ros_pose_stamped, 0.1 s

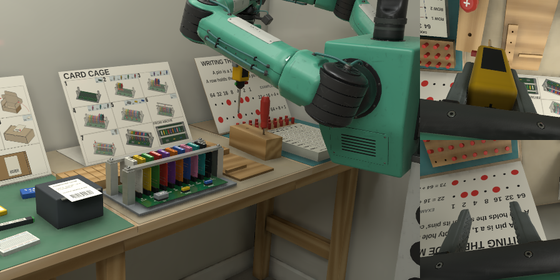R 683 -363 347, 0 0 -100, 21 98 0, 50. L 550 -140 299, 1 1 -100, 30 95 1, 42. Base. Camera -333 1298 549, 54 -79 -29, -82 -58 3
right_pose: {position: {x: 0.6834, y: -0.3634, z: 0.3467}, orientation: {x: -0.106, y: -0.994, z: 0.002, w: 0.002}}
right_gripper: {position: 0.0505}
left_pose: {position: {x: 0.5503, y: -0.1396, z: 0.2986}, orientation: {x: 0.153, y: 0.988, z: 0.004, w: 0.002}}
left_gripper: {position: 0.0418}
base: {forward: 0.0000, left: 0.0000, turn_left: 0.000}

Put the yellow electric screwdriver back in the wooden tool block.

right_pose: {position: {x: 0.6833, y: -0.3636, z: 0.3466}, orientation: {x: -0.106, y: -0.994, z: 0.002, w: 0.002}}
left_pose: {position: {x: 0.5464, y: -0.1827, z: 0.2815}, orientation: {x: 0.162, y: 0.987, z: 0.001, w: 0.005}}
left_gripper: {position: 0.0319}
